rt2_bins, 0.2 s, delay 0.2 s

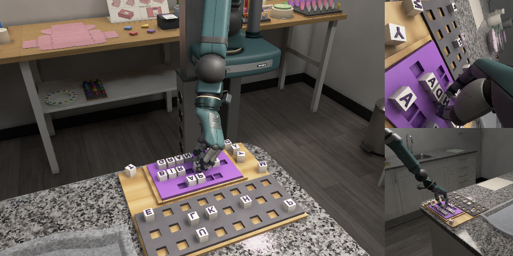R 533 -268 40, -5 -43 -90, 99 7 -9, 6, tips 15 33 124, 15 63 126, 6 43 68. Base. Camera 1143 -484 561, -80 26 -54, 31 95 0

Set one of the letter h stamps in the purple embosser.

0 128 128 128 128 128 128 229 128 124 128 127 132 128 128 128 128 128 128 128
